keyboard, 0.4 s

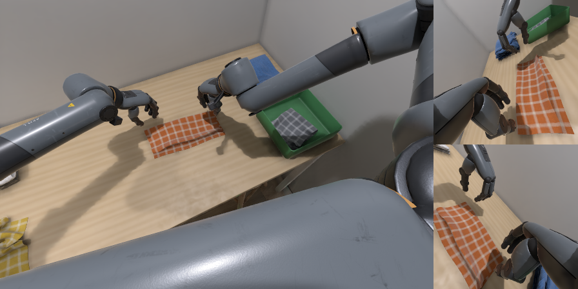R -20 546 425, 4 100 -3, -66 5 75, 32, tips 17 23 124, 26 71 125, 6 72 125, -15 71 121. L -241 564 393, -3 100 -3, -65 -4 -76, 32, tips 17 -23 123, 26 -71 125, 6 -71 124, -15 -71 121. Base. Camera 662, 0 89 46, 100 0 0

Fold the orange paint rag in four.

R> a6 f9 w17 i1 q14 x1 L> a3 f13 w4 i1 l1
